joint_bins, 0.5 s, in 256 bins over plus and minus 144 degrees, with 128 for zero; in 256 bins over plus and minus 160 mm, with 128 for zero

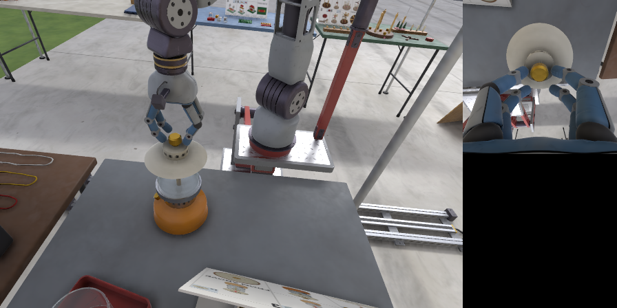R joints 43 1 117 0 62 50, 595 -269 275, 0 0 -100, -5 -100 0, 36, tips 19 -26 147, 18 26 147, -18 24 146, -18 -24 147. Torso joints 346. Base. Camera 1047 -144 623, -75 0 -66, -6 99 8

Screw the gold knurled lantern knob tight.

128 130 126 128 128 74 70 128 128 128 128 128 128 128 128 128 128 128 128 128 128 128 128
